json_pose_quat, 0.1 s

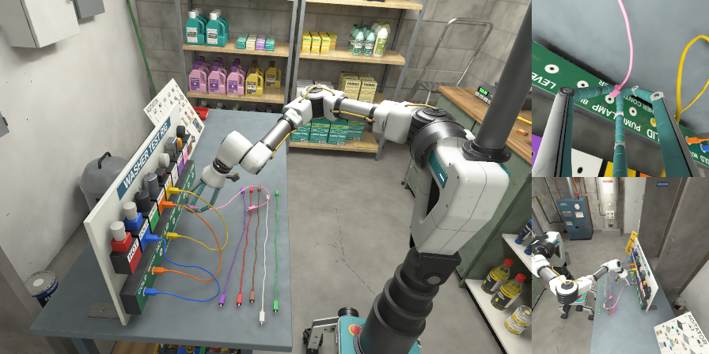R 733 -112 79, 51 8 -86, -16 99 0, 5, tips 0 -19 197, 2 2 199, -4 1 200. Base. Camera 395 642 783, 10 -81 -57, -99 -16 6
{"arm": {"position": [0.733, -0.112, 0.079], "rotation": [0.265, -0.078, 0.961, 0.021], "gripper": 0.005, "thumb": [0.000, -0.019, 0.197], "index": [0.002, 0.002, 0.199], "middle": [-0.004, 0.001, 0.200]}, "base": [0.000, 0.000, 0.000]}

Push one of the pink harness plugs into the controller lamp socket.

{"arm": {"position": [0.739, -0.110, 0.079], "rotation": [0.270, -0.094, 0.958, 0.028], "gripper": 0.047, "thumb": [0.000, 0.007, 0.187], "index": [-0.035, -0.020, 0.175], "middle": [0.036, -0.021, 0.175]}}
